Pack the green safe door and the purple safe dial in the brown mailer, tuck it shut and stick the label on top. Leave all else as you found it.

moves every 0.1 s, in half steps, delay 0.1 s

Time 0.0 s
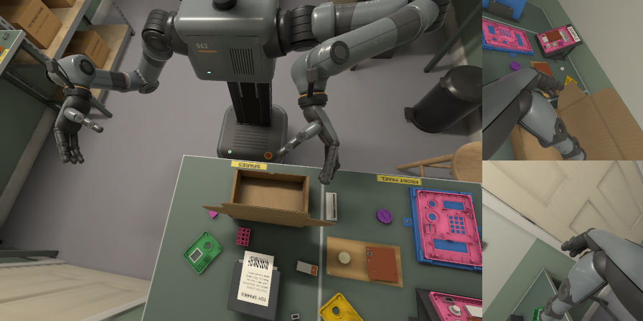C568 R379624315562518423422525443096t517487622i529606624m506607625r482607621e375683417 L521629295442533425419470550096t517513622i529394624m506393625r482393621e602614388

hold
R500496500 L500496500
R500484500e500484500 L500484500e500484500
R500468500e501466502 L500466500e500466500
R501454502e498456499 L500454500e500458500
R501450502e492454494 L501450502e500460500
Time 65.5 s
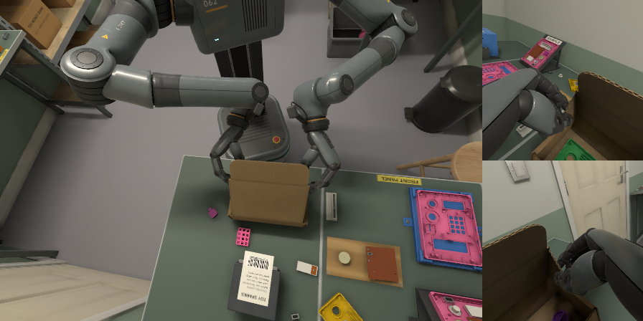C568 R479649296527554420411484458002t519542622i525564626m506556623r487555620e418583330 L526649289453563438427511567001t519463623i524442626m506449624r487445620e595632396

R505544511498472515500m500499500r500499500e527480499 L495544514500530492500
R504538509502474514500e527478501 L494540510502528491500t498484494i499517493m500504498r500501500
R505532505503480510500e525482502 L492534508504522491500
R507526502504486507500t499510496i499485495m500501500e521490501 L491528506504518493500t498487496i499514495m500502499
R506516498503490505500t499504498i500495498m500501500e517490502 L492520502t499495499i500506499m500501500r500499500
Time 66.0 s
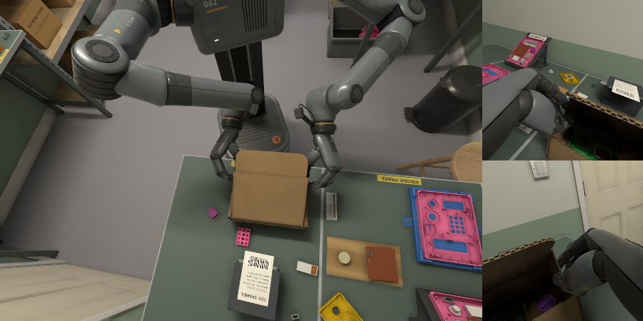C568 R478658299534556424420474446004t519540623i525565626m506555624r487554620e425579330 L528658292448567447440516579004t519465624i525439626m506450624r487446620e599629401

R505508497t500501500i500500499m500501500r500501500e513486503 Lt500499500i500501500m500499501
Rt500500499i500501500m500502500r500502500 Lt500500499i500500499m500498500r500498500
Rt499499499i500501500m500502500r500503500 L494506500t500501499i500500499m500497500r500497500
R503502497t499498499i500501500m500503500r500503500 Lt500502499i500500499m500496500r500497500
Rt499494500i500503499m500506500r499507500 L496504499t499506500i500497499m500492500r499494500
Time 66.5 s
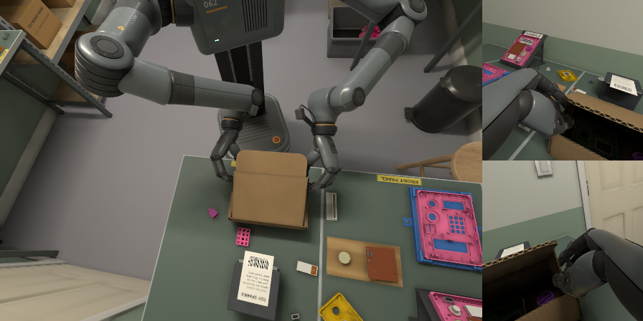C568 R478659299535556425422474444010t519538622i525569626m506559624r486557620e426577330 L527658292447567448442516580009t520467623i525435626m506447624r487443620e599628401

Rt499486501i501506499m500512501r499509500 Lt498512500i501493498m500485500r499491500
Ri500504499m500510501r499510501 Lt498511500i501492498m500485500r499490501
Rt499492501i500501499r499507501 Lt498505500m500490501r499492501
Rm500501500r500504501 Li500498500
Ri500497499r500502500 Li500501500
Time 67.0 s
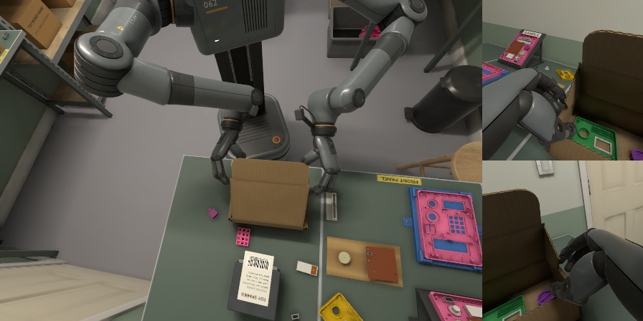C568 R479659298535557426422474443032t517524623i526574625m506570625r485569621e426577330 L527659292446567449443515581033t517477623i526427624m506430625r485431621e599628401

R496498507 L505498505i500503501r500499500
R490496517i500501500e507486502 L511496512t500498501i500498501m500502500r500501500
R485488531t500504499i500500501m500499499e516472506 L516490523t500499500i500499500m500501500r500504500
R486480543502498499500t500509498i500497500m500498499e508470508 L519482532t500492498i500503499m500503499
R465470524509492496500t500499500i500498500m500500501 L519470534498502499500t500496500i500505500m500503500
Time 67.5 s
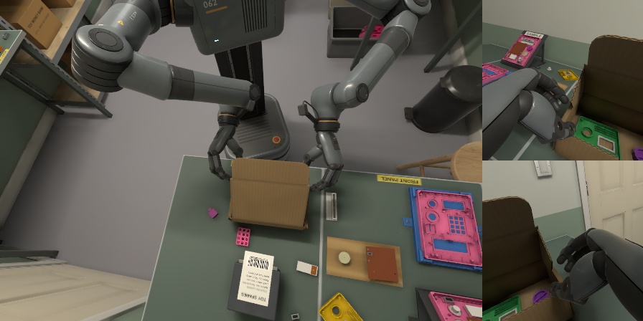C568 R476656305536557427423474442026t517528623i526573625m506569624r485570621e428572331 L530657296446567449443516581028t517474623i526428624m506432625r486433621e602625406

R433460488520486491500i500498500m500501501 L522456529495504495500
R428462454529480486500i500498500 L520438522491506490500i500504500
R450466432537476484500e335450605 L518424514486508487500t500497499m500502499
R477472419541476483500i500499500e357496595 L512418505484512486500t499500500m500500499
R496474412541476481500e397526566 L505418497481514482500t500501500i500501500m500499500
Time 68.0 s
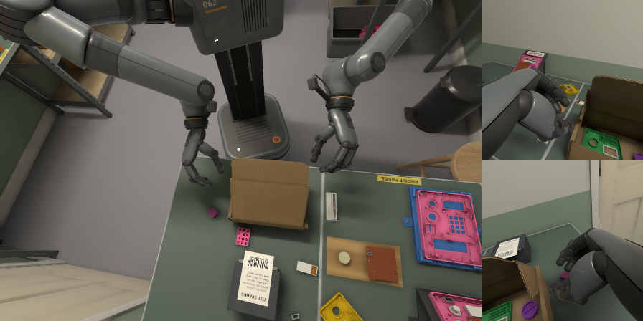C568 R463647293556569453434502425029t517524623i526570624m506570625r485570621e390559352 L535639302449567446451529582020t517470623i525433624m506435624r486434621e608611413

R502478413537476482500e443530533 L494424491481516482500m500499500
R502480421533478483500e473526509 L485434491483516482500
R504482429529480484500e490530492 L482440492483514484500
R515488432529480484500e502538475 L469448492481516482500
R526494433531480484500e514552457 L456458491479518483500
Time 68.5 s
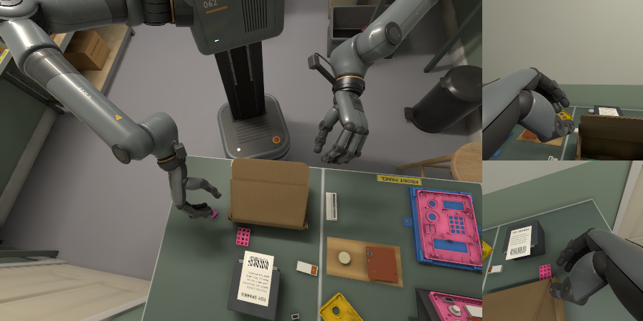C568 R465642273572568488453536420029t517524623i526570624m506570625r485570621e382567354 L530621300453566441470551581022t517472624i525434624m506434624r486434621e608603411

R543504433533478483500e525568444 L444468490479518483500
R563518438537476482500e548578430 L430480491479518481500
R582528448539476482500 L421490491480516480500
R594534457538476480500 L419496492481516482500
R596540471534478481500 L422502495481516484500
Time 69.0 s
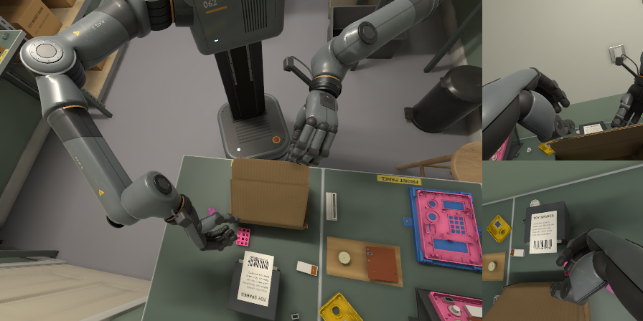C568 R483646259580554526477567430029t517524623i526570624m506570625r485570621e398587336 L511615297454562437494569572022t517472624i525434624m506434624r486434621e603609398

R589546485529482484500 L429504496484514486500
R571542496522486488500 L441502497487510489500
R550532502514492492500 L456500499490508492500e478524473
R527518501509496496500 L473500501495506495500e484526486
R510510499 Le491520496
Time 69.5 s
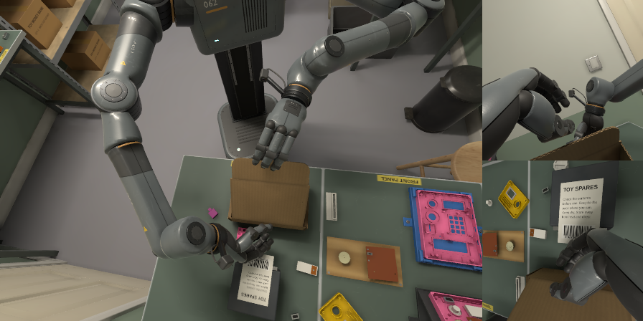C568 R499654258581539545492581442029t517524623i526570624m506568625r485570621e419602329 L497616296454560434508576564022t517472624i525434624m506434624r486434621e597617388

Rm500502500 L499502498500500500500
hold
Rm500503500
R499504498
hold
Rm500503500 L501500496
Rm500504500
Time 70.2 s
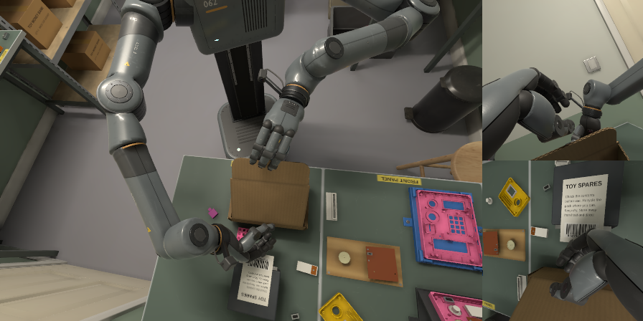C568 R500655258581539544492581442029t517524623i526570624m506569624r485570621e420602329 L497616296454560434508577564022t517472624i525434624m506434624r486434621e597618388

L499502498
hold
hold
R498504501494500500500m500504501 L499512513494502500500e482582527
R497504503488500501500 L505520526486502502500e461648558
R497502505486500502500 L512524530482500503500e452648577
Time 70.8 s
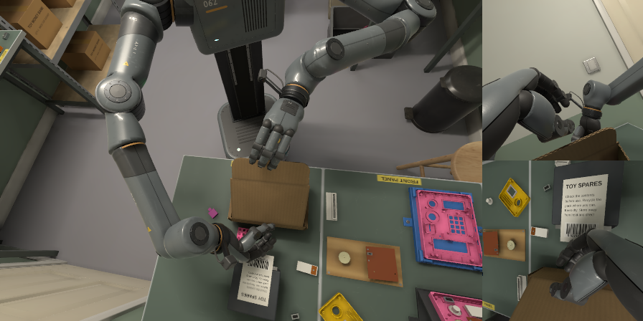C568 R500655258581541543492580440030t517524623i526570624m506570624r485570621e417601329 L496618298453558433509578561022t517472624i525434624m506434624r486434621e593634394

R496500507486500502500 L512524530482500503500t500499500i500501500e452614578
R496500509490500501500 L505526513488500501500t500497499e460572554
R499504513m500499500 L499528490494500502500t500499500r500501500e473538522
R503510512m500498499 L496530478t500496500i500504500m500504500r500504500e480520501
R502512508 L498530476e483514496
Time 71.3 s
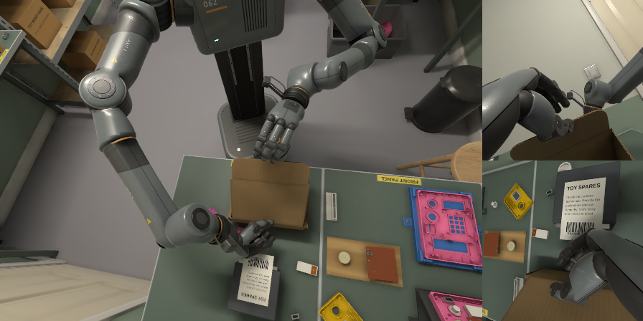C568 R499656260580545539491574433031t517524623i526570624m506572625r485570621e411599330 L498624301452549427508585552020t517471623i525435624m506434624r486435621e584652405

R501510510498500501500m500498500 L497522480m500504500e486510495
R501508510 L497514488t500494499i500503499m500501500r500505500e491506496
R500504508 L499508496t500501500i500500501r500501500
L499504498t500497500i500503500m500504500r500505500
Li500504500r500505500
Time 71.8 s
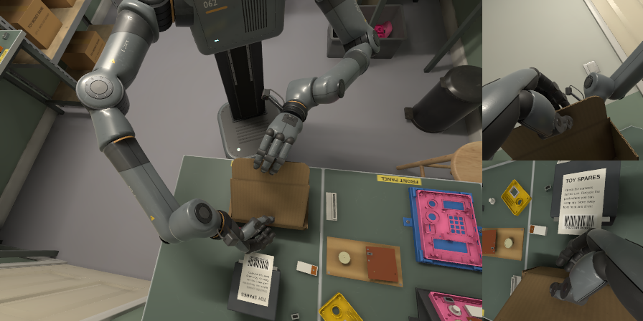C568 R500658262580545538491573433030t517524623i526570624m506570625r485570621e410599330 L497629297452549427507585552011t517466623i525439625m506438624r486440621e581653405

Li499506500m500504501
Lt500497500m500504500r500505500
Lt500497500i500505500m500505500r500504500
Lt500496500i500502500m500505500
Lt500496499i500504499m500501500r500503500
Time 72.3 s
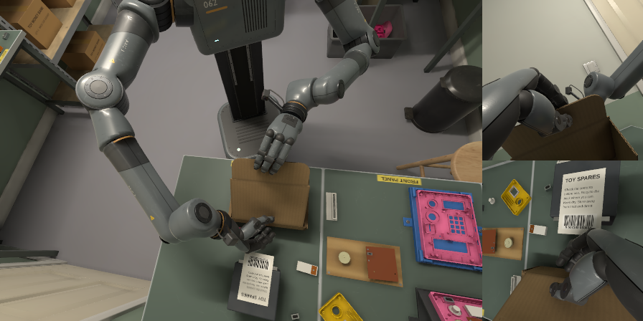C568 R500658262580545539491573433030t517524623i526570624m506570625r485570621e410599330 L497629297452549427507585552002t517463624i524445625m506446625r487448621e581653405

Lt501485495i499510496m500502498
Lt503476489i499515493m500505496r500504498
Lt504474487i499516492m500506496r500505497
L501500502t504474488i499517492m500507497
R501500502502500499500 L502510508488500501500
R501500502506500498500 L502522514474500503500r500504498
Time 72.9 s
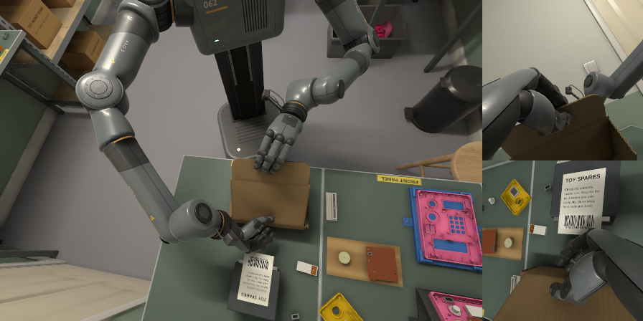C568 R500658262580545539491574433030t517524623i526570624m506570625r485570621e410599330 L497629297452548427508586551000t517461623i524446625m506447623r487449621e580655407

R501500502506500500500 L502526516464500505500
R501502502504500501500 L503528512460500506500
R501502502504500499500 L503530510458500507500
R501504502504500499500r500498500 L502532508456500507500
R501504502504500499500r500497500 L501534504460500506500i498519492
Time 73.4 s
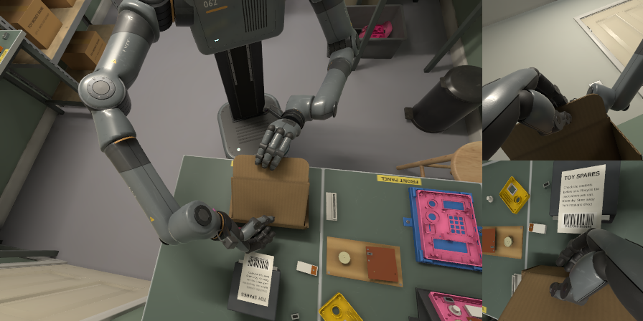C568 R500658262581543540491576436030t517524623i526570624m506570625r485572621e411600330 L498634301450517415503598518000t517460623i524445625m506447624r487449621e570664417

R501504502506500500500r500499500 L500536500466500505500
Rr500497500 L499538496472500503500
R503506503506500500500r500496499 L500538492480498503500t503477489i498521490
Rr500495499 L499538488490498501500
Rr501494499 L498538484
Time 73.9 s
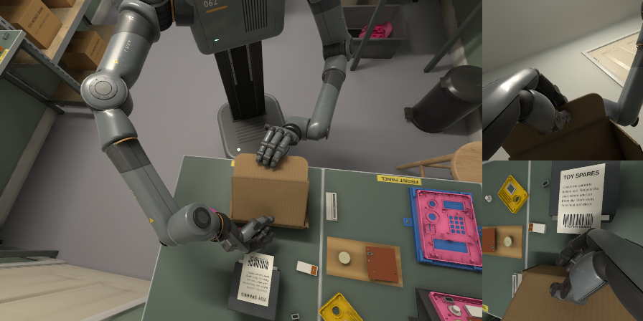C568 R500657262581542541491578438030t517524623i526570624m506570625r485573621e412600330 L498640303450490414499599489000t518458622i524445625m506446624r487447621e567665414

R502506508502498499500r501493499 L497536482504500499500e500496484
Rr501492499 L497534480510500499500t503477490i499518493m500509496e504494484
Rr501491499 L498530478516500498500e507494488
R502508508502500501500 L498528478520500497500t503477491i499512495m500507497r501507497e512492489
R504508509501500502500r501490498 L498528484520500497500t502489497i500505498m500504499r500504499
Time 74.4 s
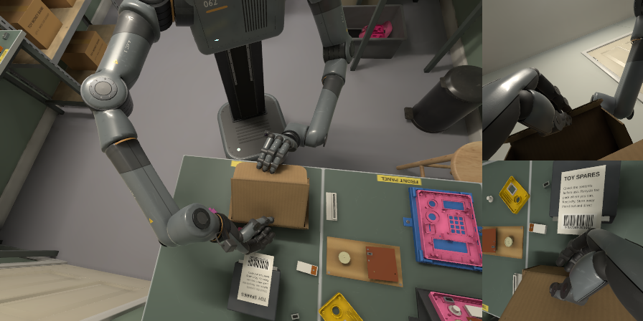C568 R499657262581543541492577436030t517524623i526570624m506570625r485575622e412600330 L498645300451493413500600492000t516463623i524448625m506444625r487444622e568664412

R505508513498500501500t500499500i500501500m500501500 L499528490518502497500t501499500i500500499m500501500r500501500
R504508515500500500500r501488497 L499528490516502498500t501500499i500499499m500501499
R504508514501500502500 L499524488518502499500t501500499i500499499m500501499r500502499
R505506513r501488497 L499522488518502499500t501499499i500498500r500503498
R504506515502500501500t500499500i500501500m500501500 L499522488516502498500t501500499i500495500m500501498r500501499
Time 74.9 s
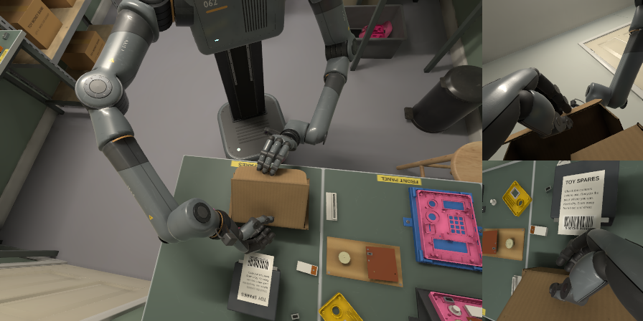C568 R499657262580546538491572432031t517523623i526570624m506571625r485574621e409599331 L498648300451502413501600502010t515468624i524446624m506438627r486435624e570664414

R504504515500500500500 L499522490518502497500t502505499i501489500m500495498r500499497
R505504513498500501500t500498500i500502500m500501500r501489497 L500522492520502499500t502511499i501484501m500491498r499494497
R505502513496500501500m500501500 L498520494520502499500t502512498m500490497r499495497
R505500511494500502500t500498500i500502500m500502500r501491498 L499516496518502499500t501507499i501492500m500494499r500498497
R505498511494500502500r501492498 L499514498518502497500t500501500m500499500r500503498
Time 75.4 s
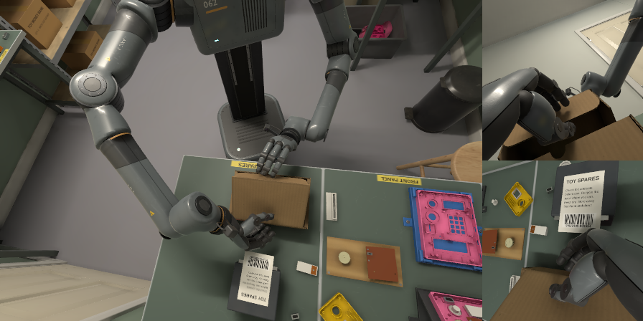C568 R500658264580549535490568428035t517521623i526573625m506572625r485571621e406597332 L498651300451514414503599514037t517481623i526429625m506427624r485421621e572663416

R504498509494500502500r501493498 L501512498518500497500m500501501
R504498507 L501510496514500498500r501508499
Rr501494498 Lr501508500
R503500503 L499508496
Rr500494499 L499506496r501507500
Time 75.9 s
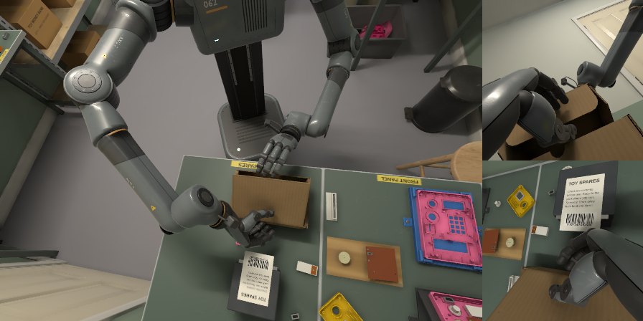C568 R500657265579551533490565425037t517520623i526574625m506574625r485572620e405596332 L498653300451522415504597523037t517480623i526427624m506427624r485425619e573663417

Rt500498500i500501500m500501500r500496499
R504498507496500501500r500497500 L500506500512502499500r500505501
R503498512488500501500i500502500m500502500r500499500 L501508504522500498500
R504498515482500501500t500498500r500500499 L502510508530500496500r500501501
R504498515480500501500r500501500 L503512510532500496500r500498502
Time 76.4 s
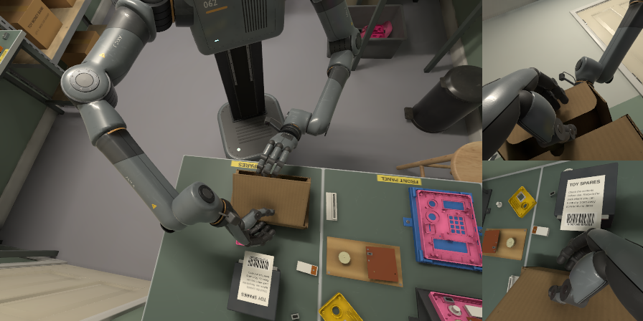C568 R500657266579554530489560421040t517519623i526575625m506575625r485572621e403594333 L498654301452531418505594533037t517480623i526427624m506427624r485432620e574663420

R504500515480500503500t500497500i500501500m500501500r500502500e489470507 L503512510532500496500r500497502
R504504515480500503500t499496501i500501500m500501500r500503500 L502514508532500498500r500496502
R504504515480500503500t498494501i500502500m500502500r500503500 L502516508532502496500t500499500i500501500m500501500r500497500
R504506514480500503500t497494501i500501500m500501500r500503500 L502516506530502496500t500501501i500500501m500501500r500497500e506496498
R504508514479500506500t496493501r500502501 L501514504526500497500m500499500r500497500e505496495
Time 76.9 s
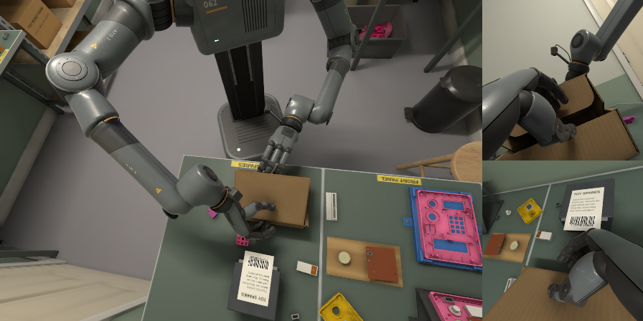C568 R500657268578560518488543411040t519520623i526577625m506577625r485576620e401587334 L498658305453556431509580559035t517479623i526427624m506428624r485429621e573663423

R504510514477500506500i500499500 L501512502524500496500m500499500r500497500
R505514513477498506500t495492500 L502512499522500496500r500497500
R505516513481498505500t494490500i500501500 L501510498518500497500m500498501r500497500e505496488
R506520517486496504500t493488500r500501500e532466498 L502508499512500499500i500500499m500497501r500496501e508494492
R505520511489498505500t492487500e495514497 L502504501m500496501
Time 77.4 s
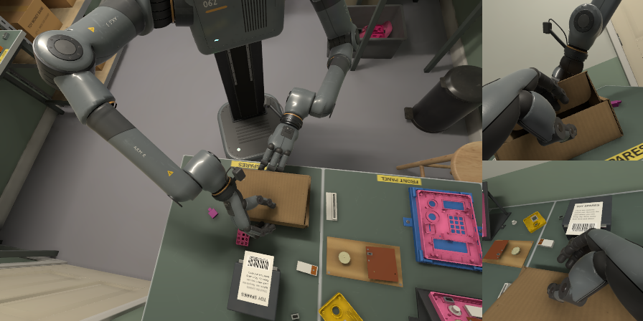C568 R501657270576564506487524404039t520522623i526577625m506578625r485577621e407575335 L499661307455568443510568573036t517480624i526427625m506429624r485428621e574663422

R499520502487500505500t491483500i500502500m500502499r500502500e485528498 L502500506m500495501
R498518499485500506500t489482500i500501500m500501499r500501500e489522499 L502496514r500496500
R501520504483500506500t487481500i500502500m500502500r500502500e487530497 L504492522
R502518508481498507500t486482499 L505488526m500496501
R502518508483498505500t486482499 L504488524
